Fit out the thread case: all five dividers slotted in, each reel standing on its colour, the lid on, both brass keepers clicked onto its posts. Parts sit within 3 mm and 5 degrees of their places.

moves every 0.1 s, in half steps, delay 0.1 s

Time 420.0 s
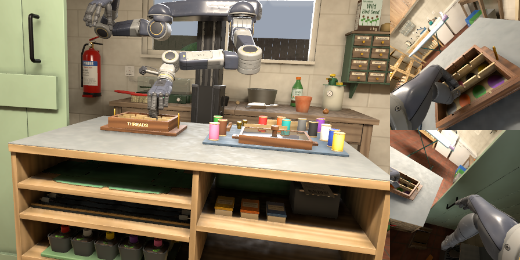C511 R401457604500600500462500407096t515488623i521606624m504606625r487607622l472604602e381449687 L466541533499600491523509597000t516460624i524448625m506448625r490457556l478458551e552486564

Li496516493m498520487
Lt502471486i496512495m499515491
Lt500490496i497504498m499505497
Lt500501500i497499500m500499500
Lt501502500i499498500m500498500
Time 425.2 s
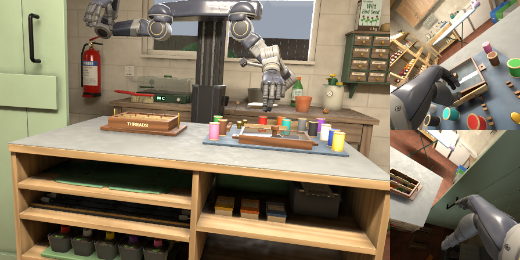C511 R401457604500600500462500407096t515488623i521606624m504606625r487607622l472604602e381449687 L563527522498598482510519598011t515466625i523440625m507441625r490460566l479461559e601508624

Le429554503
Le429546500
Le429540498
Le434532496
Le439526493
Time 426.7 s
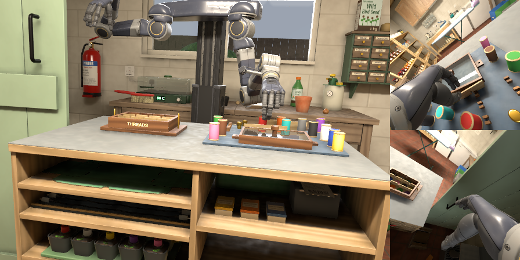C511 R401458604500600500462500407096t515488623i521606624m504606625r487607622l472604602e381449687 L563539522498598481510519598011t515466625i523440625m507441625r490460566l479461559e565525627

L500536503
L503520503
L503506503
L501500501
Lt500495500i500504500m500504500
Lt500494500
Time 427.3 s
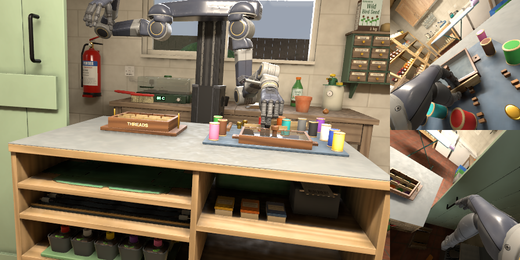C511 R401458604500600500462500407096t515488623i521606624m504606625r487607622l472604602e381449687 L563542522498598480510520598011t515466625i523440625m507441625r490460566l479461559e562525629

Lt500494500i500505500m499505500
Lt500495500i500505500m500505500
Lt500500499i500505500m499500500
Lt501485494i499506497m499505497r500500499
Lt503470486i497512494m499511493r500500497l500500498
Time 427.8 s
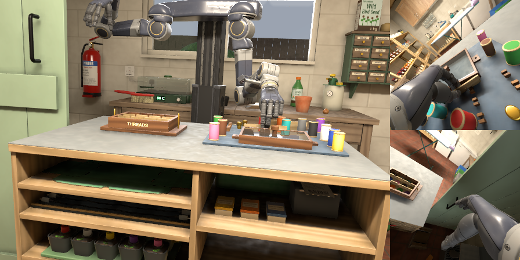C511 R401458604500600500462500407096t515488623i521606624m504606625r487607622l472604602e381449687 L563542522498598480510520598002t515462625i524446626m506445625r490460566l479461559e562525629

Lt505461478i496516491m499517490
Lt505463479r500500497l501500497
Lr500500497
Lr500500497l501499498
Lr500500497l500500498
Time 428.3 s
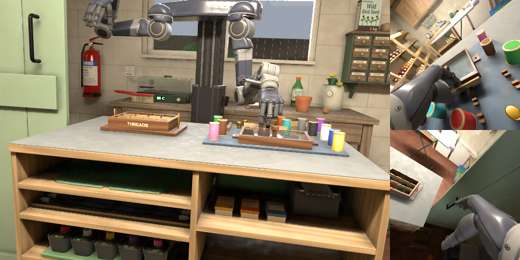C511 R401458604500600500462500407096t515488623i521606624m504606625r487607622l472604602e381449687 L563542522498598480510520598000t515459624i528448624m506445625r490460561l479461556e562525629

hold
Lt506464479i491516492r500499497l500500498
hold
L503500503
Li491517491r499499498l500499499
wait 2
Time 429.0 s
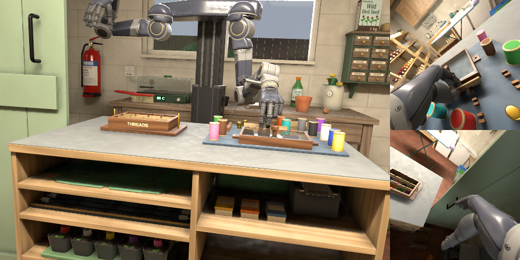C511 R401458604500600500462500407096t515488623i521606624m504606625r487607622l472604602e381449687 L563542522498598480510520598000t515459624i525447625m506445625r490459557l479460552e561525629

Lt508464480r500498499l500499499
hold
L501480501
L501448501
L499420501500502500500
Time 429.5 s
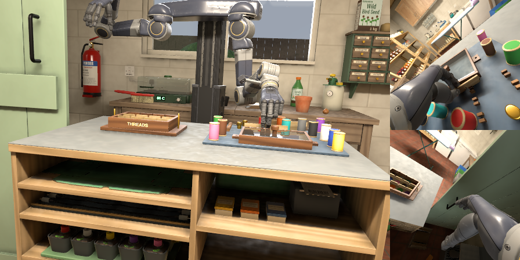C511 R401458604500600500462500407096t515488623i521606624m504606625r487607622l472604602e381449687 L563539522498598480510520598000t515458624i523446625m506445625r490457556l478459551e564525628

L493402501500504500500
L472414503501512499500
L438448506503526500500
L417478508503536500500
L410494509503538500500e518490473
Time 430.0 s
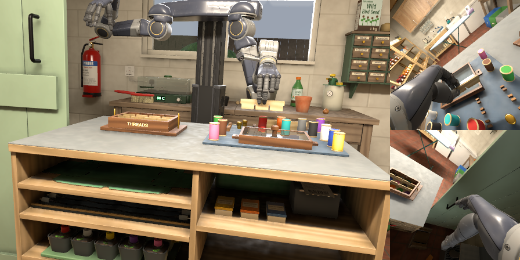C511 R401457604500600500462500407096t515488623i521606624m504606625r487607622l472604602e381449687 L551520523495598482527518595000t515458624i523446625m506445625r490457556l478459551e576521617

L410500509503538500500
L410500509503538500500
L408500508501538501500
L408502508500538500500
L410500509501538499500
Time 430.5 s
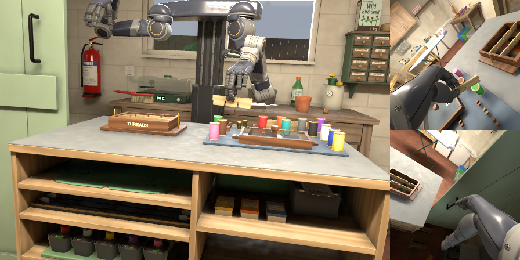C511 R401457604500600500462500407096t515488623i521606624m504606625r487607622l472604602e381449687 L528520525491599487556516581000t515458624i523446625m506445625r490457556l478459551e578517607

L410500509501538499500e505474446
L411500508503538500500
L411500508501538501500
L410500509500538500500
L408500508501538499500t507465480m499518489
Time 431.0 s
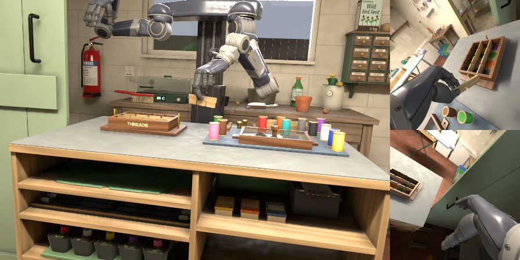C511 R401458604500600500462500407096t515488623i521606624m504606625r487607622l472604602e381449687 L502521527489599492582514556000t515458624i523446625m506445625r490457556l478459551e576510591

L408500508501538499500
L410500509500538500500
L410500509500538500500
L410500509500538500500e447458442
L410500509499538499500
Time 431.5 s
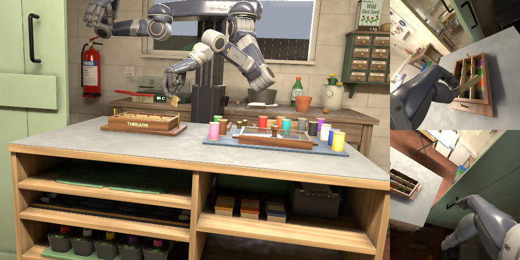C511 R401458604500600500462500407096t515488623i521606624m504606625r487607622l472604602e381449687 L474521529489599498597511520000t515458624i523446625m506446624r490457556l478459551e564500575

L410500509499536499500
L410504509499536499500
L411508508499538499500
L428524508500530500500
L460544503500516500500
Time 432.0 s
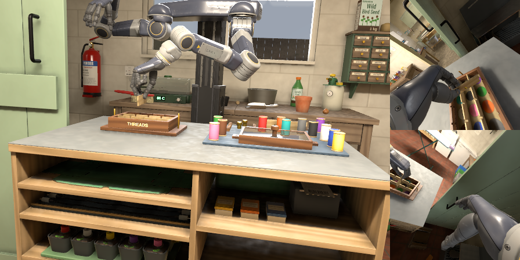C511 R400458604500600500462500407096t515488623i521606624m504606625r487607622l472604602e381449687 L450524531491600502599509486000t515458624i523446625m506446624r490457556l478459551e542489566

L490544501500506500500
L503522503
L504504501
hold
hold
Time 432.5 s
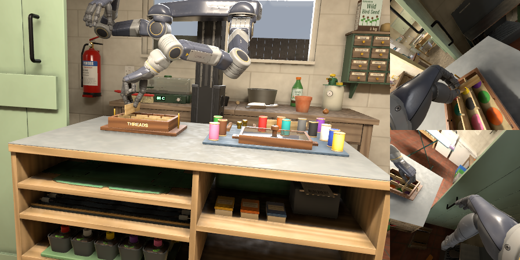C511 R401457604500600500462500407096t515488623i521606624m504606625r487607622l472604602e381449687 L448530531491600502598509483000t515458624i523446625m506446624r490457556l478459551e540490567

hold
hold
hold
hold
L503506503497502503500
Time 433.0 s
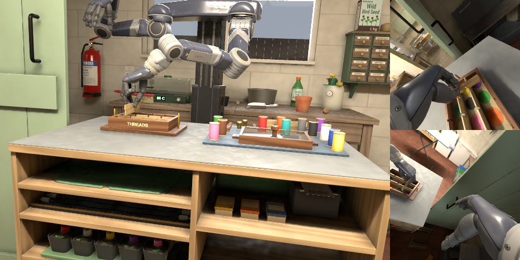C511 R401458604500600500462500407096t515488623i521606624m504606625r487607622l472604602e381449687 L448530531491600502598509483000t515458624i523446625m506446624r490457556l478459551e540490567

L501512504494504503500
L503516503
L501514501
L501508501
L501502499
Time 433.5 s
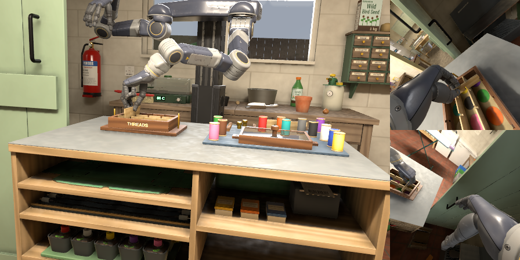C511 R400458604500600500462500407096t515488623i521606624m504606625r487607622l472604602e381449687 L448534532490600500598509481000t515458624i523446625m506446624r490457556l478459551e540492568

Lt506466481i496520490m499517490
L501500499
L503500500
L504502501
L503502503
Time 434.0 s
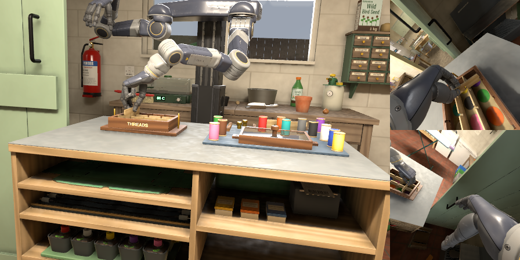C511 R400458604500600500462500407096t515488623i521606624m504606625r487607622l472604602e381449687 L448534531490600500598510482000t515458624i524446625m506446624r490457556l478459551e540492568

L503502503
L503500503
hold
L503498503
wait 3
L503502500501502501500
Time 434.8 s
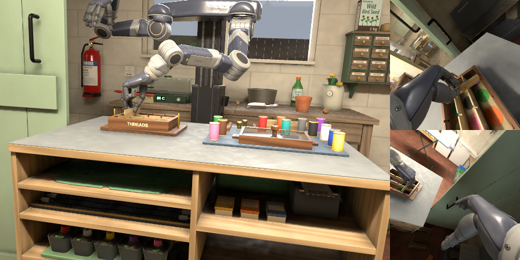C511 R400458604500600500462500407096t515488623i521606624m504606625r487607622l472604602e381449687 L448535532490600500598509482000t515458624i524446625m506446624r490457556l478459551e540493569

L504506499503504503500
L504504499503504503500
hold
hold
L503498500501502501500
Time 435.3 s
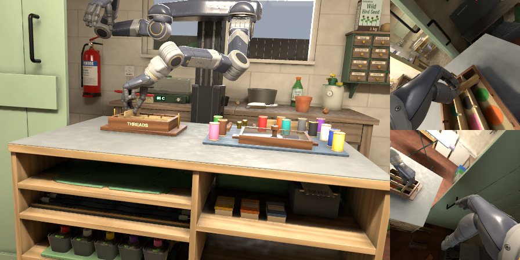C511 R400458604500600500462500407096t515488623i521606624m504606625r487607622l472604602e381449687 L448536531489599502597511480000t515459624i524446625m506446624r490457556l478459551e539492569

L504498499504504501500
L504498499506506500500
L503496500506506500500
hold
hold
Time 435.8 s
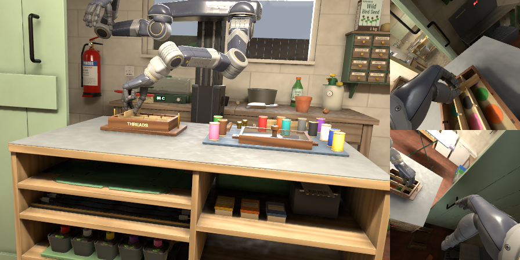C511 R400458604500600500462500407096t515488623i521606624m504606625r487607622l472604602e381449687 L448535531489599506596512476000t516459624i524446625m506446624r490457556l478459551e537491568

hold
hold
L503500503497500500500
L503502503493500501500
L503506503
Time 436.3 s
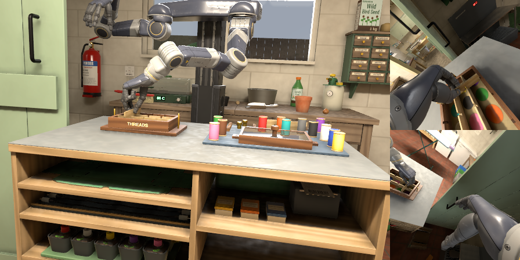C511 R400458604500600500462500407096t515488623i521606624m504606625r487607622l472604602e381449687 L448535531489599505596512476000t516459624i524446625m506446624r490457556l478459551e538491568

L504506501
hold
L506502500
hold
L506500500
